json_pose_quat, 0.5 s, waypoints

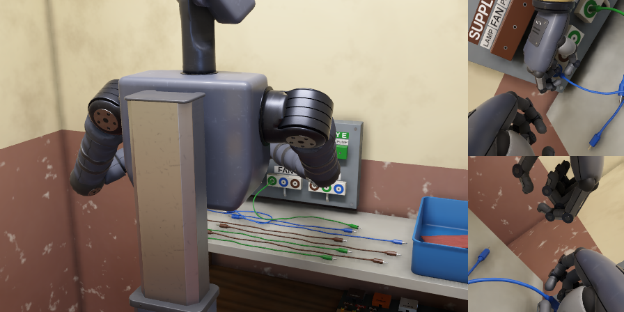R 611 158 86, 28 32 -91, 5 94 34, 5, tips 18 33 106, 18 62 108, 6 44 68, -10 41 60, -22 40 54. L 511 233 139, 13 32 -94, -96 26 -4, 9, tips 17 -30 106, 18 -64 108, 7 -43 74, -10 -40 66, -21 -39 59. Base. Camera -971 -456 673, 90 34 -28, 35 -94 -2
{"right": {"position": [0.611, 0.158, 0.086], "rotation": [0.134, 0.049, 0.975, 0.169], "gripper": 0.005, "thumb": [0.018, 0.033, 0.106], "index": [0.018, 0.062, 0.108], "middle": [0.006, 0.044, 0.068], "ring": [-0.010, 0.041, 0.060], "little": [-0.022, 0.040, 0.054]}, "left": {"position": [0.511, 0.233, 0.139], "rotation": [0.152, -0.602, 0.779, 0.090], "gripper": 0.009, "thumb": [0.017, -0.030, 0.106], "index": [0.018, -0.064, 0.108], "middle": [0.007, -0.043, 0.074], "ring": [-0.010, -0.040, 0.066], "little": [-0.021, -0.039, 0.059]}, "base": [0.000, 0.000, 0.000]}

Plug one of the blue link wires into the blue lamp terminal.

{"right": {"position": [0.611, 0.157, 0.086], "gripper": 0.000, "thumb": [0.018, 0.037, 0.107], "index": [0.019, 0.054, 0.108], "middle": [0.006, 0.044, 0.074], "ring": [-0.010, 0.040, 0.066], "little": [-0.021, 0.039, 0.060]}, "left": {"thumb": [0.018, -0.030, 0.107], "middle": [0.006, -0.044, 0.073], "ring": [-0.010, -0.040, 0.065], "little": [-0.022, -0.039, 0.059]}}
